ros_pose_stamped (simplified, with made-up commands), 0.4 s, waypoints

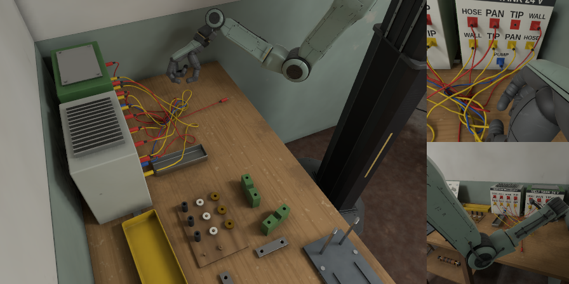R 618 -153 99, 7 49 -87, 99 -13 1, 7, tips 22 37 129, 24 75 131, 8 53 89, -14 49 80. Base. Camera 647 813 827, -10 -66 -74, -99 15 -1
pose: {position: {x: 0.6183, y: -0.1526, z: 0.0987}, orientation: {x: -0.727, y: -0.638, z: -0.194, w: 0.164}}
gripper: {position: 0.0075}
thumb: {thumb_x: 0.0223, thumb_y: 0.0372, thumb_z: 0.1287}
index: {index_x: 0.0236, index_y: 0.0750, index_z: 0.1308}
middle: {middle_x: 0.0082, middle_y: 0.0526, middle_z: 0.0895}
ring: {ring_x: -0.0135, ring_y: 0.0485, ring_z: 0.0797}
base: {forward: 0.0000, left: 0.0000, turn_left: 0.000}

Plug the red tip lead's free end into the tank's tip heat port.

pose: {position: {x: 0.5157, y: -0.1454, z: 0.0522}, orientation: {x: -0.555, y: -0.801, z: -0.130, w: 0.185}}
gripper: {position: 0.0074}
thumb: {thumb_x: 0.0224, thumb_y: 0.0371, thumb_z: 0.1287}
index: {index_x: 0.0232, index_y: 0.0748, index_z: 0.1307}
middle: {middle_x: 0.0074, middle_y: 0.0527, middle_z: 0.0888}
ring: {ring_x: -0.0135, ring_y: 0.0487, ring_z: 0.0794}
